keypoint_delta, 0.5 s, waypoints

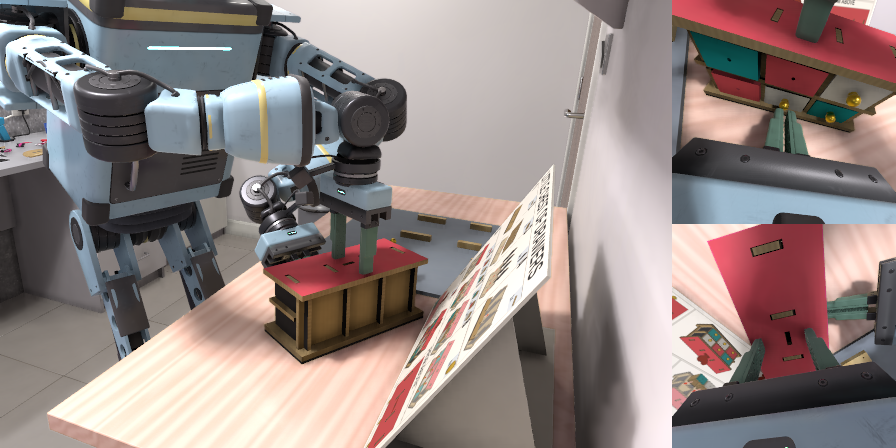R 33 309 728, 0 100 0, -59 0 80, 57. L -18 396 792, 54 55 -64, -77 0 -64, 5. Base. Camera 426, 1 33 94, 100 -3 0

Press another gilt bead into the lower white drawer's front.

R500503500503500496498500503 L500500501488500490512500509 B500500500
